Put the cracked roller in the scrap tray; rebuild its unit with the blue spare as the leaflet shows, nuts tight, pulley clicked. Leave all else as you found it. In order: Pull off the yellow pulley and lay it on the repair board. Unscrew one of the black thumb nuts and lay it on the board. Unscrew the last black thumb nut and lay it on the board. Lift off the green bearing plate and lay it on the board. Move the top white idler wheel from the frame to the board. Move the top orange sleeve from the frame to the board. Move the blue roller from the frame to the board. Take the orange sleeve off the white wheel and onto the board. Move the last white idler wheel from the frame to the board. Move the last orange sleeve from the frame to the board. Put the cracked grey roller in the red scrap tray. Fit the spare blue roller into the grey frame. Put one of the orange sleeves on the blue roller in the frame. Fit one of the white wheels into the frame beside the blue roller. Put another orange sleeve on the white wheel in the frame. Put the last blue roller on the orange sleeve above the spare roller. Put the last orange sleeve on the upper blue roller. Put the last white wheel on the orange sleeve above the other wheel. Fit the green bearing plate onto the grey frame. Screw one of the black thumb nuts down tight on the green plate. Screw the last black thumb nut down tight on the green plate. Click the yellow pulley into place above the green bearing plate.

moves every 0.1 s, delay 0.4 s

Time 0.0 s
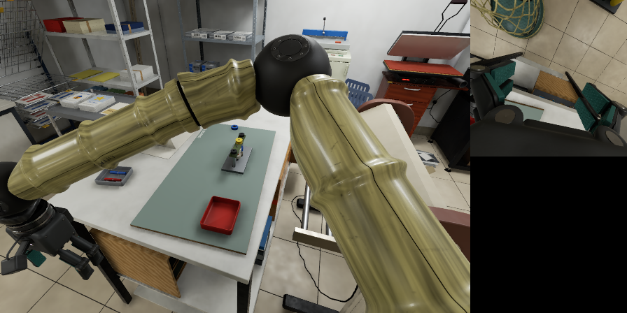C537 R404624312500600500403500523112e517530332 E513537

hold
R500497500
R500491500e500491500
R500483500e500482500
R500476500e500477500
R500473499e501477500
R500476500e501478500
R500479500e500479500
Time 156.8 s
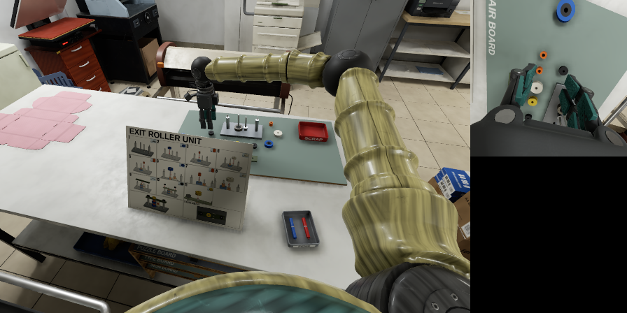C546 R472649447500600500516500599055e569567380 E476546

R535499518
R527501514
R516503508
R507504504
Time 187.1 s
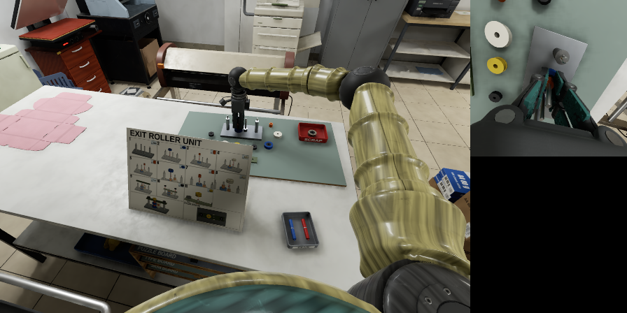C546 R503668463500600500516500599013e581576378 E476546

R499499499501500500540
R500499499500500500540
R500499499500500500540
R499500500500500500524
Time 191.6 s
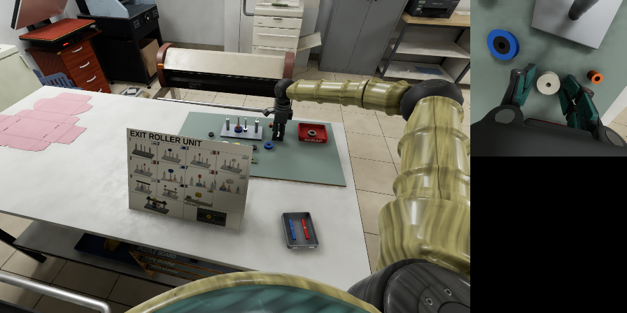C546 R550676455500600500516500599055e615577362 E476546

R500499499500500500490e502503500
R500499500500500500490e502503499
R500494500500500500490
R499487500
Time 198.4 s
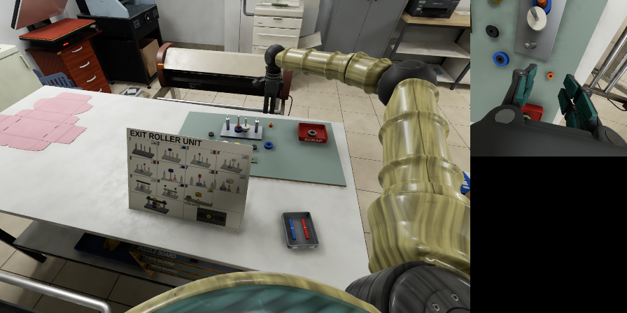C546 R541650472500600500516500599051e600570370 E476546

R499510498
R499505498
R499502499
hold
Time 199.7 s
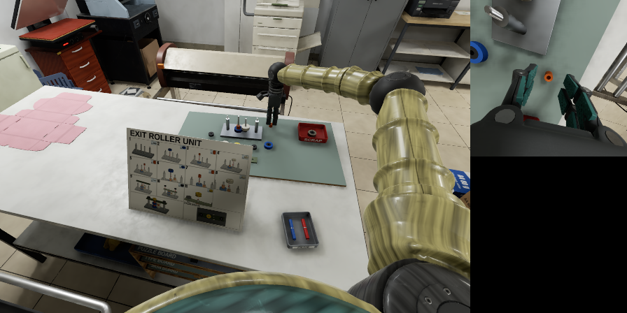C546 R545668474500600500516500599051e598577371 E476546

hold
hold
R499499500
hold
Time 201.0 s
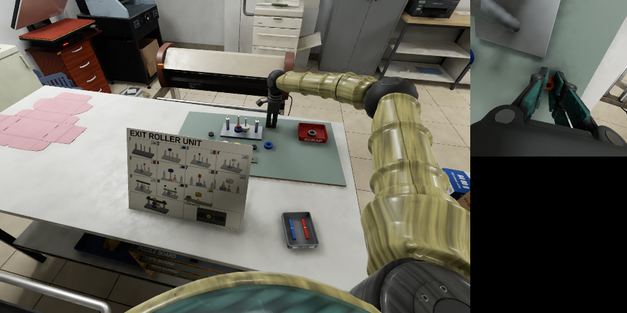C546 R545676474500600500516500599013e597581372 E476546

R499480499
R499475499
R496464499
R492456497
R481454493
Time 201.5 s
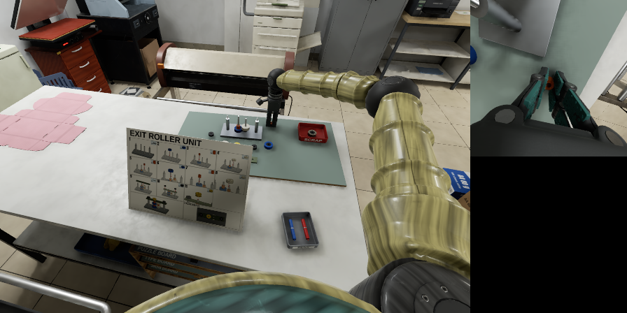C546 R545673474500600500516500599013e598580371 E476546

R470460488
R459474484
R452487482
R449496481
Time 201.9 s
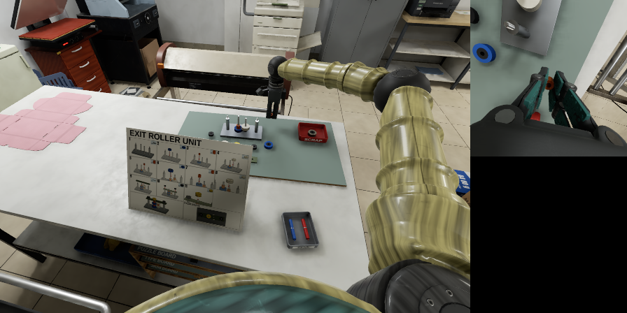C546 R543658473500600501516500599013e600574370 E476546

R453501482
R467509487
R483514493
R494512497
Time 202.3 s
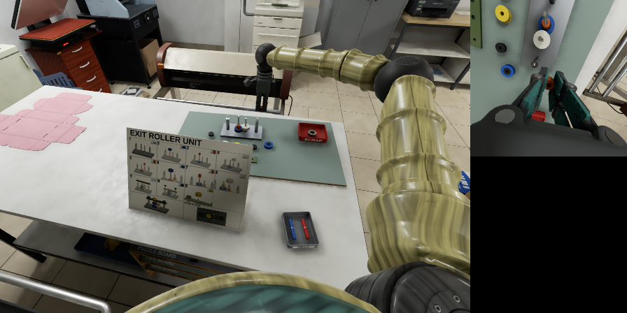C546 R527646467500600500516500599013e597567372 E476546

R499507499e501506500
Re501504500
R500501499
hold
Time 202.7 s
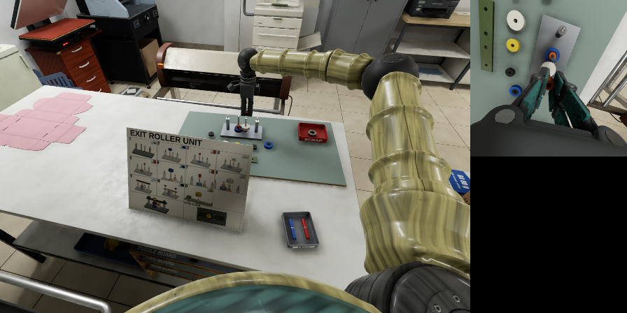C546 R512650462500600500516500599013e591567374 E476546

hold
hold
R500501500
R500503500
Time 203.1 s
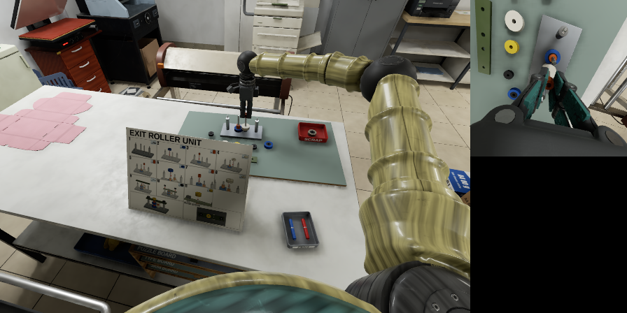C546 R512652462500600500516500599013e590569374 E476546

R499504499
R499504499
R499505500
R500505500
R499504500
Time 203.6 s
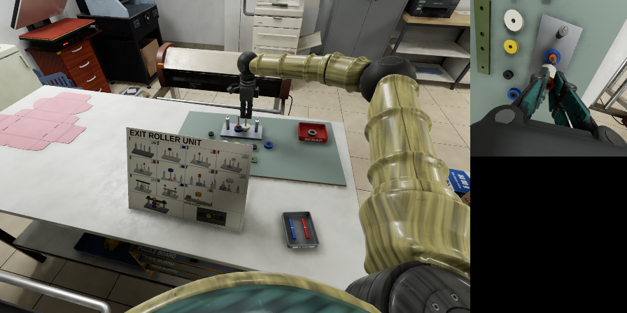C546 R512652462500600500516500599013e590569374 E476546

R499501499
hold
hold
R500508500
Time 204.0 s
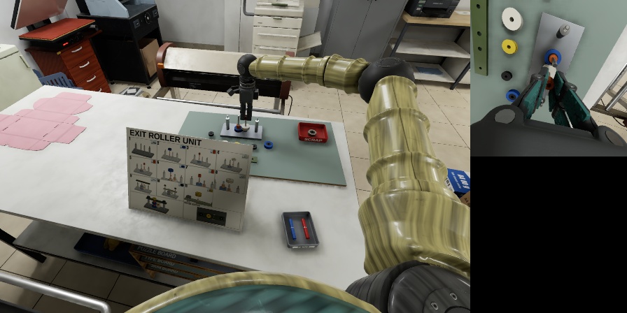C546 R512655462500600500516500599013e590570375 E476546

R499516500
R499518500
R499515499
R499512499
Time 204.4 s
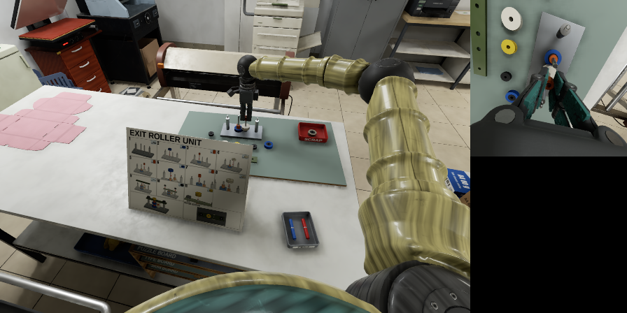C546 R512655462500600500516500599013e590570374 E476546

R499508500
hold
hold
R499500499
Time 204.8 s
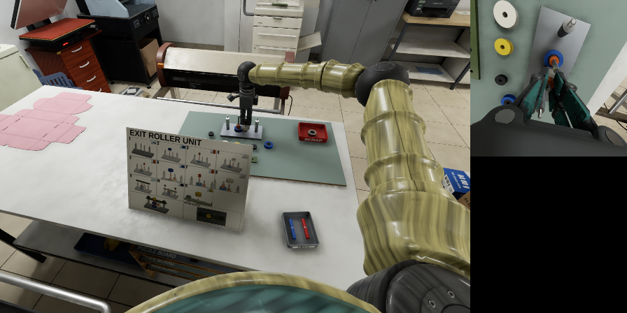C546 R512662462500600500516500599013e589573375 E476546

hold
R500500500500500500540
R500499500500500500540
R499499499500500500540
R499499499500500500524
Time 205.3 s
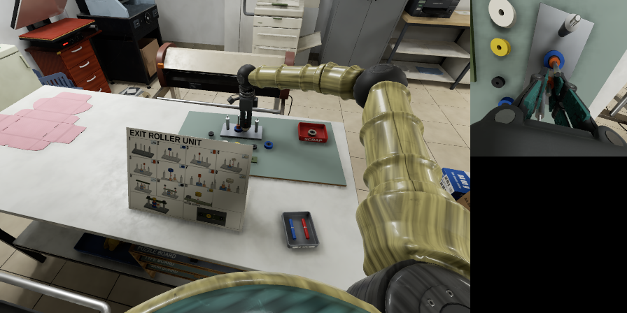C546 R512665462500600500516500599013e588574375 E476546

hold
hold
R500498499
R500489499
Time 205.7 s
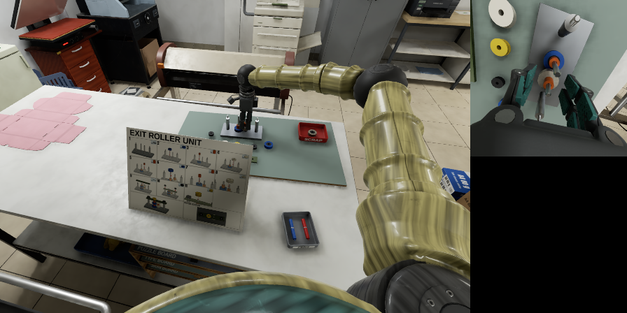C546 R512664462500600500516500599055e588574375 E476546

R499478500
R499467500
R501463497
R511471488e520491492
R523484478
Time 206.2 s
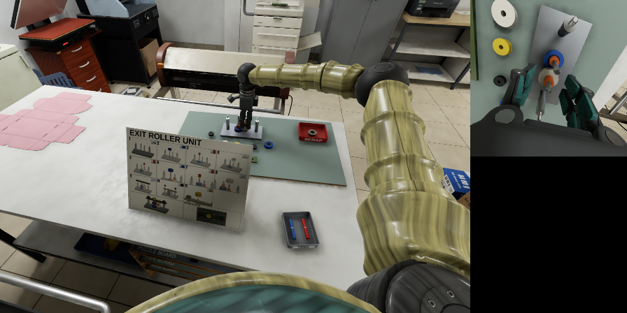C546 R512661462500600500516500599055e589573375 E476546

R531494471
R534499468
R534501467
R532502467
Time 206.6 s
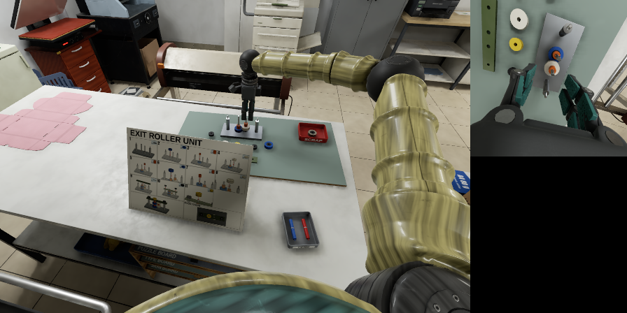C546 R515649458500600500516500599055e594568373 E476546

R529512471
R523524477
R513533487
R503534496
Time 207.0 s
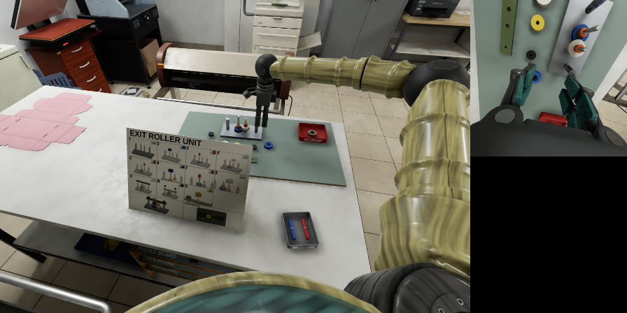C546 R529648445500600501516499599055e612567363 E476546

R499526499
R499515499
R500507499
R499503500
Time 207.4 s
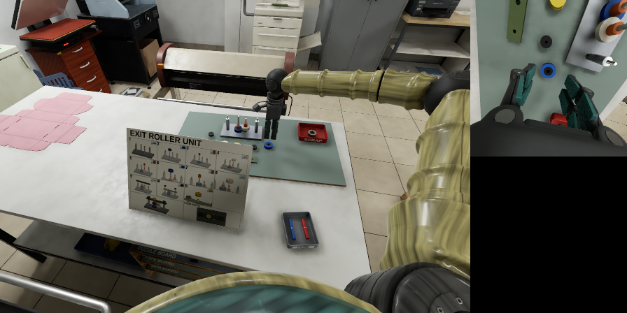C546 R537660437500600500516500599055e622570357 E476546

R499501500
hold
hold
hold
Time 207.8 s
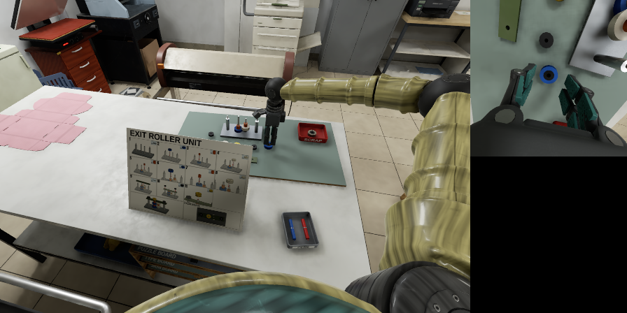C546 R537666437500600500516500599055e621572358 E476546

R499507499e499506501
R498515499
R499518499
R500516500
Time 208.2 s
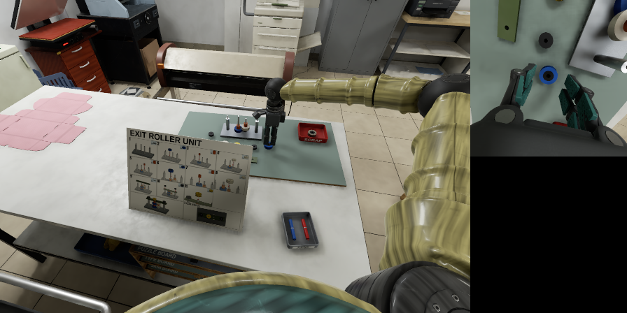C546 R537666437500600500516500599055e621572358 E476546

R500513499
R499509499
hold
hold
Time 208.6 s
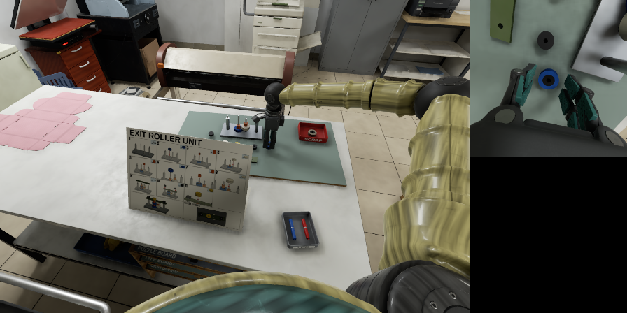C546 R537672437500600500516500599055e620574359 E476546

hold
R500500499
hold
hold
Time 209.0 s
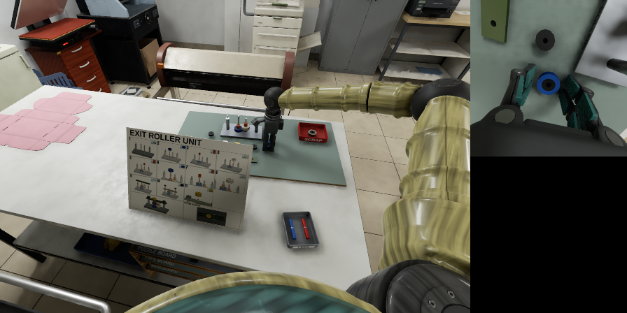C546 R537675437500600500516500599055e619575359 E476546

R499499500500500500460
R500499500500500500460
R500499499500500500460
R500499499500500500463
hold
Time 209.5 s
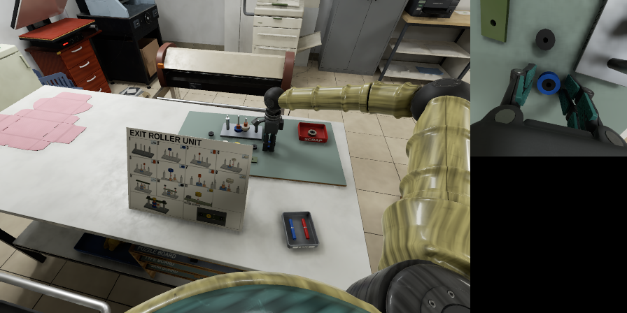C546 R537676437500600500516500599055e619575359 E476546

hold
R499496500
R499490500
R499484499
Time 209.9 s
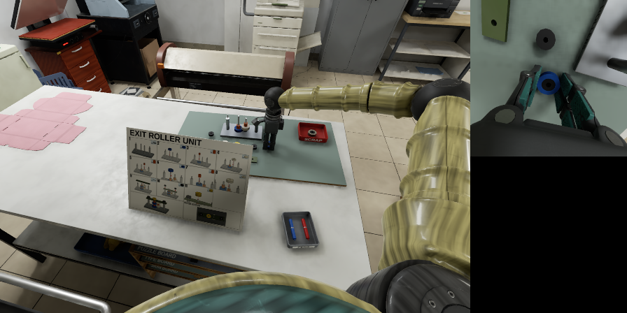C546 R537675437500600500516500599036e619575359 E476546

R500480499
R498472500
R495462502
R489458507e496488502
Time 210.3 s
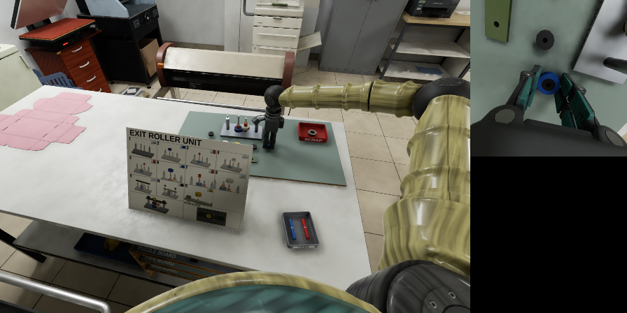C546 R537673437500600500516500599036e619575359 E476546

R480459513e487489508
R472467520500500499500e473489517
R465478526e466491520
R461489528e460495522
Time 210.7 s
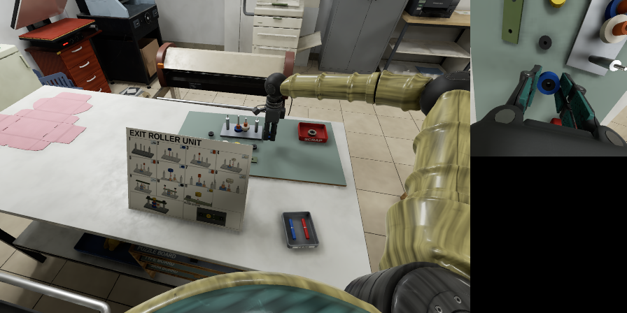C546 R536659438500600500516500599036e621571358 E476546

R459496530e456498522
R460498529e455502521
R462499528
R469503522
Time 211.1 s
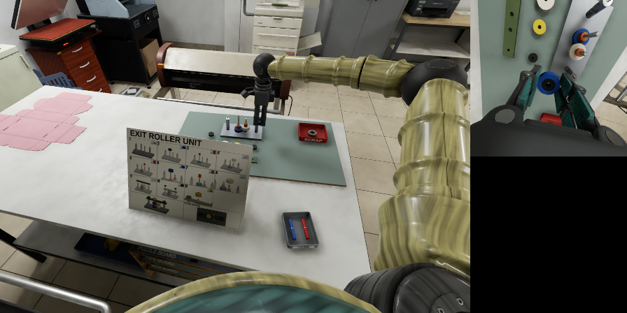C546 R524647447500600499516501599036e611567364 E476546

R479506514
R490507507
R497505502
R499503500
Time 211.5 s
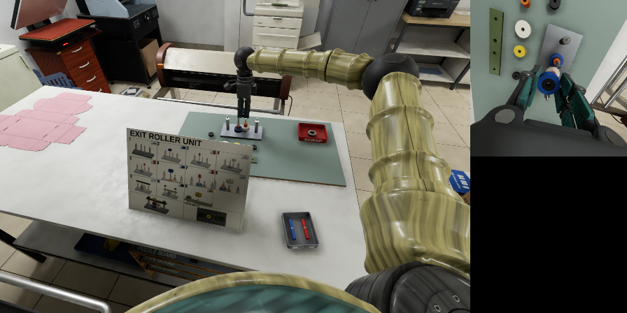C546 R507647460500600499516501599036e591567374 E476546

hold
hold
R500500499
hold
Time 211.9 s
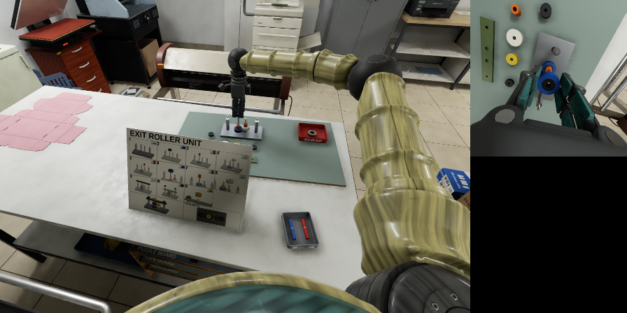C546 R503649463500600500516500599036e583569377 E476546

hold
R499499500
R499500500
R499502500
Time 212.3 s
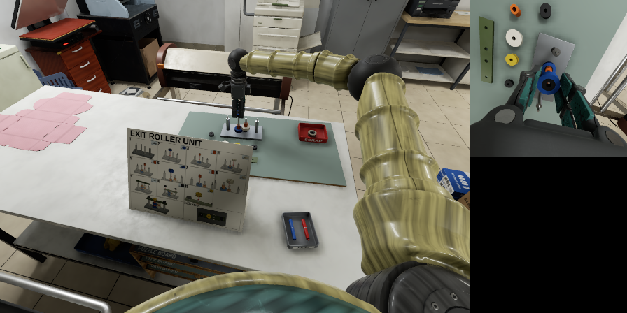C546 R503650463500600500516500599036e583569377 E476546

R499504499
R499505499
R500505500
R500505500
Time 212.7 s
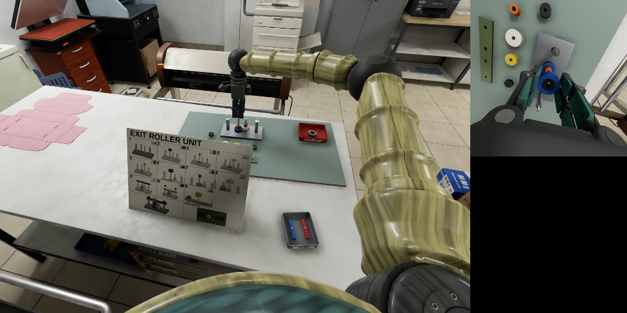C546 R503650463500600500516500599036e583569377 E476546

R500504499
hold
hold
hold
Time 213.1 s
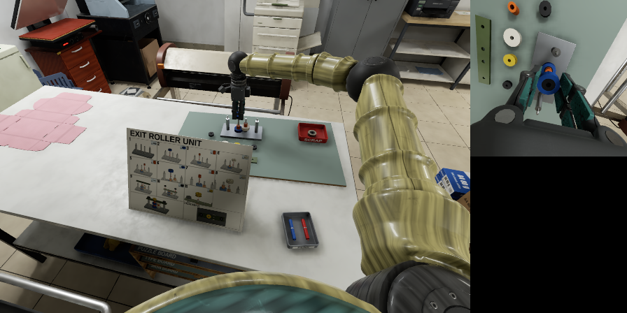C546 R503653463500600500516500599036e583570377 E476546

R499510499
R499520500
R499523500
R500520500
